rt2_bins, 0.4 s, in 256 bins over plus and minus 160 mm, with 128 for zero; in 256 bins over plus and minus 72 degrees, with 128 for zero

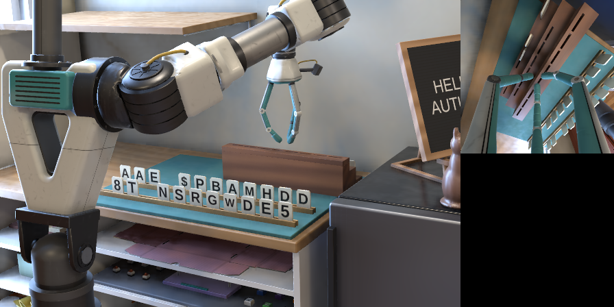R 681 -180 132, 0 0 -100, -100 9 0, 20, tips 0 -17 199, 14 8 199, -14 8 199. Base. Camera -1032 -938 615, 85 46 -27, 46 -89 -5

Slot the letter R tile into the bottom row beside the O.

0 49 165 129 128 128 129 225 128 128 128 128 128 128 128 128 128 128 128 128
